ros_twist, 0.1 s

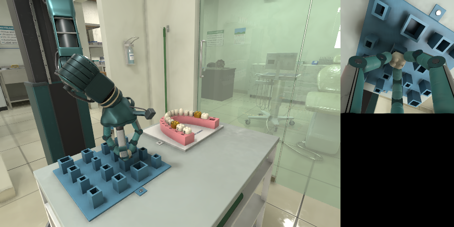R 493 -83 56, 0 6 -100, -15 -99 -6, 25, tips 0 -20 152, 19 11 152, -18 10 152. Base. Camera 875 -359 321, -58 75 -32, 79 61 -2

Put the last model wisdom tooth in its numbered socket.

twist: {linear: {x: 0.008, y: 0.000, z: 0.139}, angular: {x: 0.00, y: -0.09, z: -0.17}}
gripper: {position: 0.011}
thumb: {thumb_x: 0.000, thumb_y: 0.000, thumb_z: 0.000}
index: {index_x: 0.000, index_y: 0.000, index_z: 0.000}
middle: {middle_x: 0.000, middle_y: 0.000, middle_z: 0.000}
cmd_vel: {linear: {x: 0.000, y: 0.000}, angular: {z: 0.00}}
